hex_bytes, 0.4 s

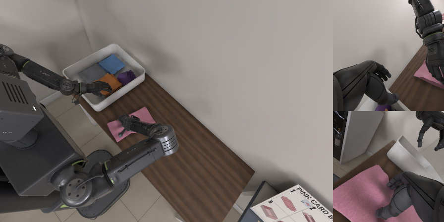R -140 1010 400, 1 100 -1, -64 1 76, 57, tips 12 4 105, 17 73 105, 3 74 105, -11 69 102, -23 70 91. L -239 875 537, 54 83 15, -80 56 -22, 41, tips 12 -12 104, 18 -66 105, 3 -67 105, -10 -67 102, -23 -69 92. Base. Camera 1828, 11 89 45, 99 -13 0

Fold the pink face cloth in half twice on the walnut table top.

89D7EF8007F07ED6F12BD7F87C17F87F785A80A80384980480088E80780086E7F38008008008008008007C7800800800800800800800800800800800800800800800800800800
